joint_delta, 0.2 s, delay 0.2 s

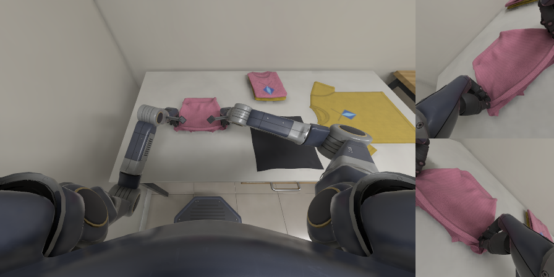R joints 37 64 -100 95 30 -62 62, 522 -83 821, 0 0 -100, 99 17 0, 0, tips 14 43 125, 21 50 126, 6 51 126, -12 47 122, -28 49 109. L joints 38 22 -50 98 14 -74 6, 521 164 821, 0 0 -100, -98 18 0, 0, tips 15 -43 125, 21 -54 126, 3 -48 125, -12 -47 122, -28 -49 109. Torso joints 564. Base. Head 0 60. Camera 98 -1 1409, 50 0 -87, 0 -100 0

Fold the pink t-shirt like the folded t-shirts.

R495523528510533477484500t506537480i498480490m498488493l500501500 L481536513509516463518500t505462480i499522490m502511494r500500500l500500500 E500499
